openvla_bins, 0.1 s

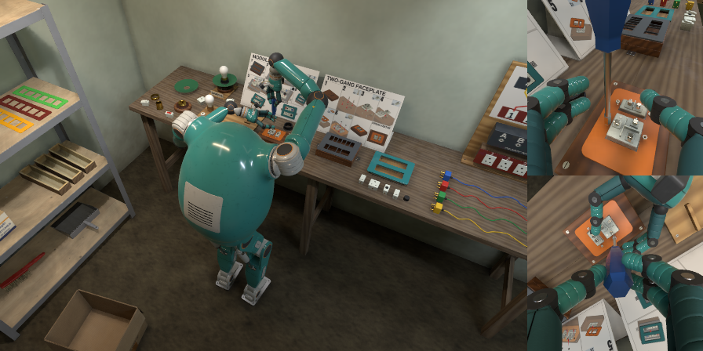R 53 -368 1884, -2 68 74, -48 -65 59, 15, tips 0 -17 145, 12 14 146, -12 16 146. L 49 -279 1974, 94 31 17, -12 73 -67, 49, tips 0 34 145, 12 -33 146, -12 -32 146. Base. Camera 2171, 0 -68 -73

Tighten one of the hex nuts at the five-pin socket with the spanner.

128 128 128 128 157 159 1 128 128 128 128 128 128 128 128 128 128 128 128 128 128 128 99 128 128 128 128 128 128 128 128 128 128 128 128
